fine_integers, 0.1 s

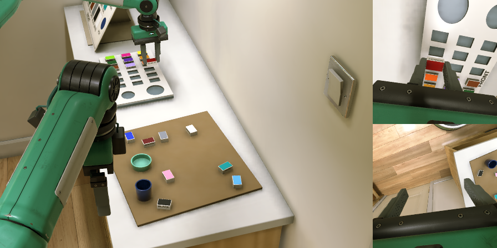R 438 -244 328, 0 0 -100, 0 100 0, 110. L 568 589 73, 0 -1 -100, -98 -19 0, 33. Camera 505 -909 974, 9 78 -62, 99 -13 -1
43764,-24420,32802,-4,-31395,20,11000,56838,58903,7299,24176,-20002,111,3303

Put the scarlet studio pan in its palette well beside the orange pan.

43784,-24440,32789,-3,-31402,14,11000,56206,61110,5851,24127,-20086,-39,2503
